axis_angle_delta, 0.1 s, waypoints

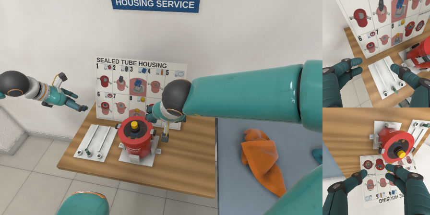R 447 -149 242, 45 20 -87, -6 98 20, 40, tips 0 -29 145, 12 28 147, -12 28 147. L 531 194 193, 49 -31 -82, -54 -84 -1, 60, tips 0 40 138, 12 -38 139, -12 -38 139. Base. Camera 77 -198 702, 67 10 -74, 12 -99 -3

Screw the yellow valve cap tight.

done
